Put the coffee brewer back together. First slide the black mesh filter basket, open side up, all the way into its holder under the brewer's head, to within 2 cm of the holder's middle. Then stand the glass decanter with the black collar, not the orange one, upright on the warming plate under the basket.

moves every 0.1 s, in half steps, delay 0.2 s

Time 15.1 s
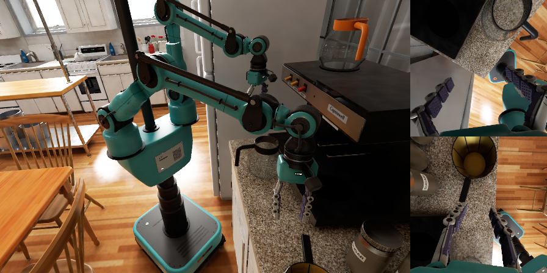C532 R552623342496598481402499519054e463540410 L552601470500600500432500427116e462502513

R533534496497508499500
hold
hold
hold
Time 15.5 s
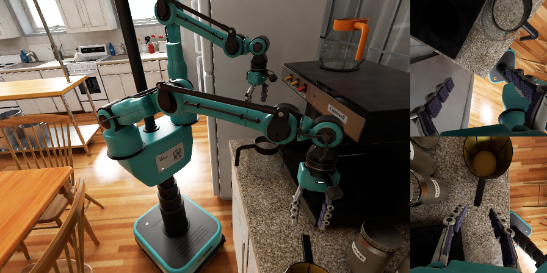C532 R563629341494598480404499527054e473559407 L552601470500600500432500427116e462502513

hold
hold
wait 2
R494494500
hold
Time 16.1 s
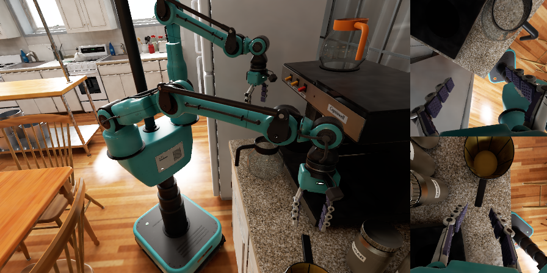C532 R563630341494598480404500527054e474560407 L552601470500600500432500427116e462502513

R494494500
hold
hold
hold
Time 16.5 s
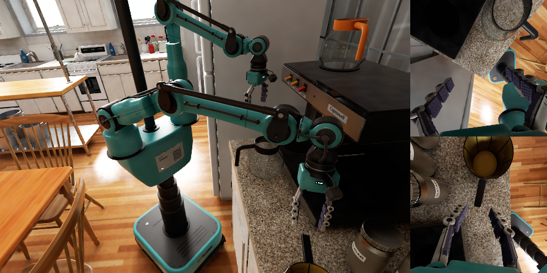C532 R563630341494598480404500527054e473560407 L552601470500600500432500427116e462502513

R496518495499500498495
R497540491499500498494
R496558484
R496564484
R494560485
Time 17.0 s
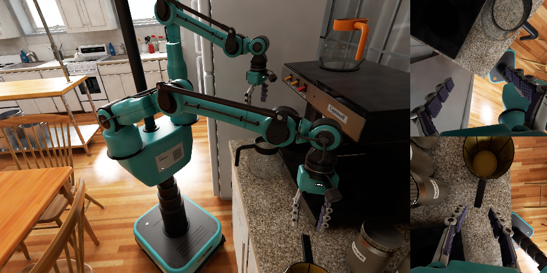C532 R563632341495598480404500527048e473560407 L552601470500600500432500427116e462502513

R494552489
R493534494
R495518498
hold
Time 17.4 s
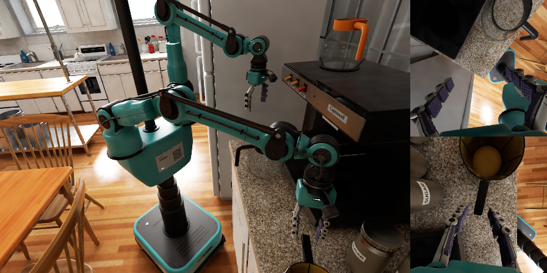C532 R563642338495598480404501527048e474565405 L552601470500600500432500427116e462502513

hold
hold
R498498501500500500460
R498498501500500500460
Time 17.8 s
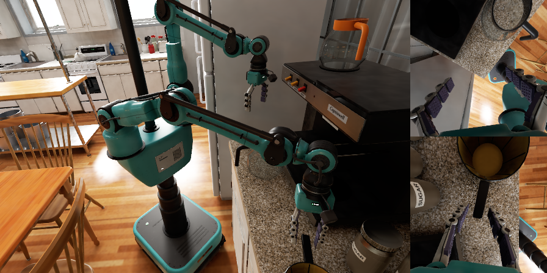C532 R562645338495598480404501527048e474566405 L552601470500600500432500427116e462502513

R498496501500500500460
R498496501500500500460
hold
hold
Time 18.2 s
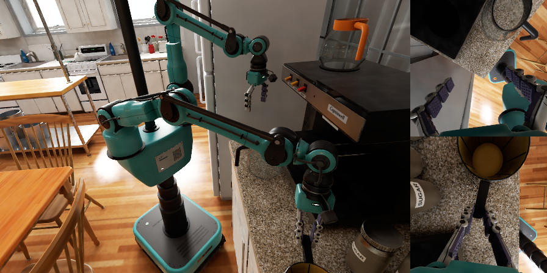C532 R563645338495598480404500527021e474566405 L552601470500600500432500427116e462502513

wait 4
R494466502500498500500
R492438507500494500500
R483418523500482500500
R472414540500468500500
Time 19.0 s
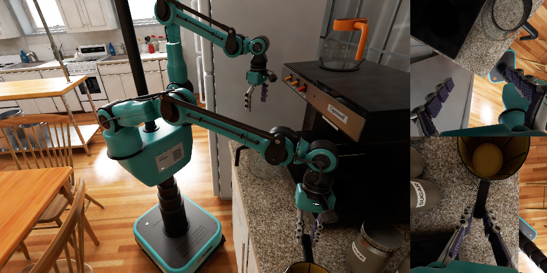C532 R563643338495598480404500526020e474566405 L552601470500600500432500427116e462502513

R461420557498456501500
R457428563498452501500
R456434565499450503500
R454436566501448502500
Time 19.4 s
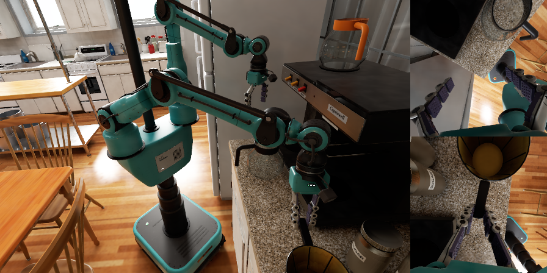C532 R559631344499598479400501510020e470551408 L552601470500600500432500427116e462502513

R456438567501448502500
R455438568500448500500
R455438568498448501500
R455438568498448501500
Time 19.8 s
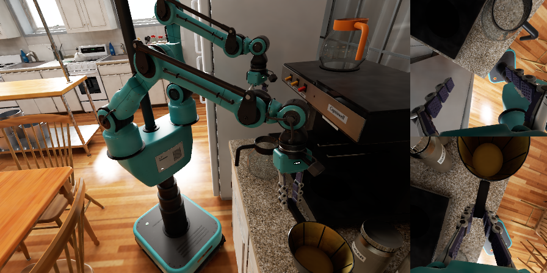C532 R552622354504598480402500482020e461534415 L552601470500600500432500427116e462502513

R456438565498448501500
R456438565500448500500
R456438567500448500500
R456438567500448500500
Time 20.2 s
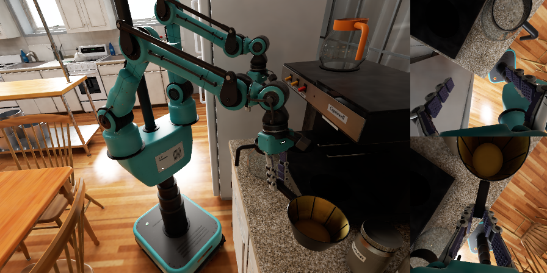C532 R546613364509598481411500455020e450522422 L552601470500600500432500427116e462502513

R456438567500448500500
R456438567500448500500
R456438565500448500500
R456440565500448500500
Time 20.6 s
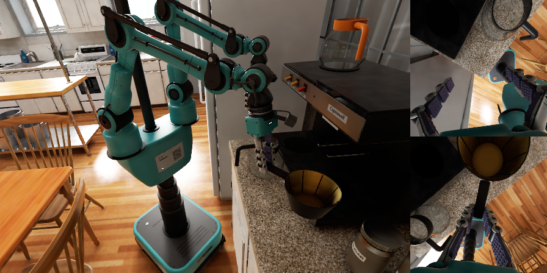C532 R540603374514598485427500432020e440513429 L552601470500600500432500427116e462502513

R458440566500448500500
R462442565499448498500
R470442564499450498500
R482446560499454498500
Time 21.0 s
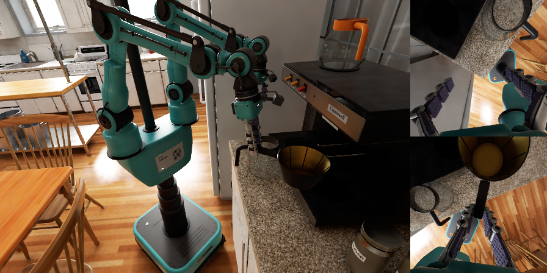C532 R533595385517598490449500414020e430508434 L552601470500600500432500427116e462502513

R502456551500462500500
R518468538500472500500
R522482524500482500500
hold
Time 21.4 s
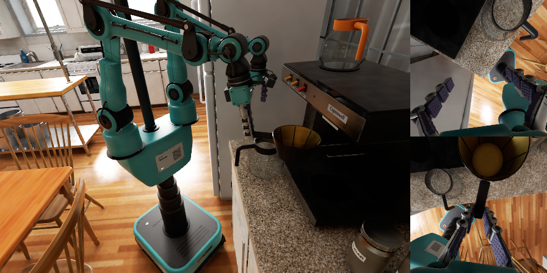C532 R531587393519598494471500404020e422505439 L552600470500600500432500427116e462502513

hold
hold
R496494501499500496500
hold
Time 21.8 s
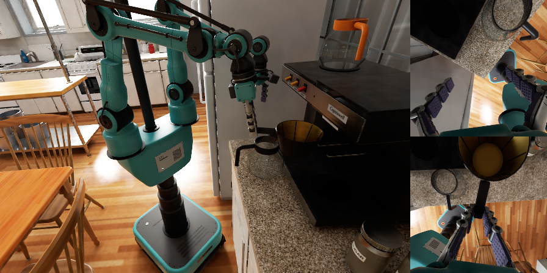C532 R534586396519598495477500403020e424505439 L552601470500600500432500427116e462502513

hold
hold
R522498501501500497500
R545498501
R571500502
